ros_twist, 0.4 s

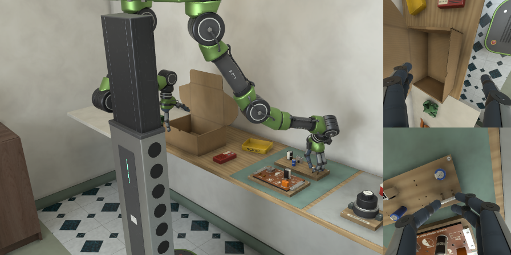R 543 -409 872, 0 0 -100, -23 -97 0, 21, tips 0 -20 144, 12 23 147, -12 14 144. L 265 228 1023, 49 3 -87, -87 -4 -49, 126, tips 0 75 145, 12 -74 147, -12 -74 147. Base. Camera -881 -1315 1721, 58 73 -36, 77 -64 -5

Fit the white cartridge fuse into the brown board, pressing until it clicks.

right_twist: {linear: {x: -0.192, y: 0.148, z: 0.073}, angular: {x: 0.00, y: 0.00, z: 0.00}}
right_gripper: {position: 0.007}
right_thumb: {thumb_x: 0.000, thumb_y: 0.003, thumb_z: -0.001}
right_index: {index_x: 0.000, index_y: 0.000, index_z: 0.000}
right_middle: {middle_x: 0.000, middle_y: 0.000, middle_z: 0.000}
left_twist: {linear: {x: 0.000, y: 0.000, z: 0.000}, angular: {x: 0.00, y: 0.00, z: 0.00}}
left_gripper: {position: 0.126}
left_thumb: {thumb_x: 0.000, thumb_y: 0.000, thumb_z: 0.000}
left_index: {index_x: 0.000, index_y: 0.000, index_z: 0.000}
left_middle: {middle_x: 0.000, middle_y: 0.000, middle_z: 0.000}
cmd_vel: {linear: {x: 0.000, y: 0.000}, angular: {z: 0.000}}
